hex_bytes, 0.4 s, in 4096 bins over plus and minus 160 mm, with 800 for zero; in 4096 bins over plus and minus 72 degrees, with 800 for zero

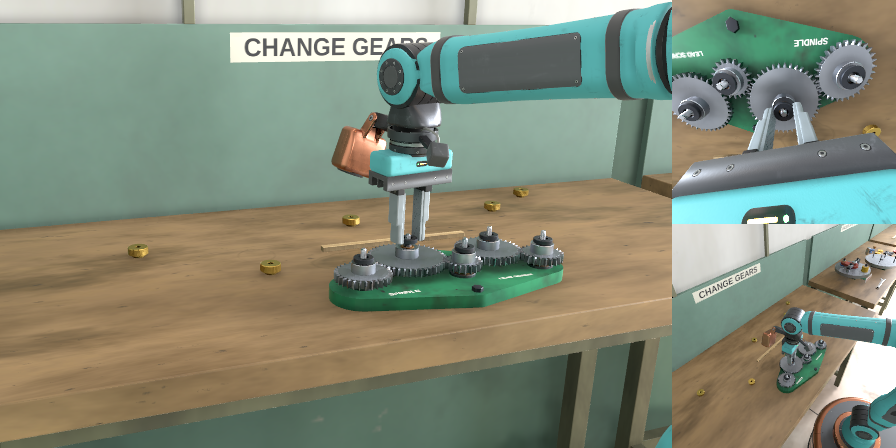R 110 335 1018, 0 100 0, -86 0 -51, 26. Base. Camera 408, 1 30 95, 100 -2 0

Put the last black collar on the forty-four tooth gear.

7FD800827801804800FFF800800800
